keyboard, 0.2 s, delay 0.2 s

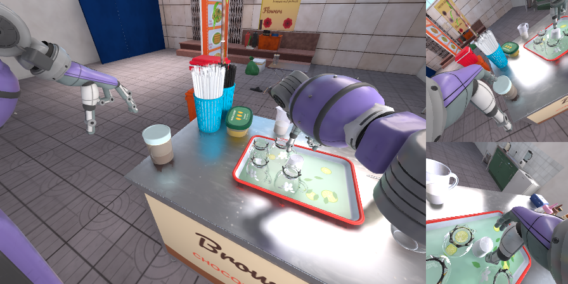R 281 347 424, 0 100 0, 98 0 20, 68, tips 15 5 125, 24 89 126, 6 89 125, -10 40 66. L -244 213 372, 0 100 0, -48 0 -88, 96, tips 15 12 123, 23 -106 124, 6 -106 125, -10 -40 67. Camera 454, 0 61 79, 100 0 0

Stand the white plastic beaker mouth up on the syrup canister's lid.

R> f12 w2 x8 thumb 0 4 0 index 0 -5 0 middle 0 -5 0
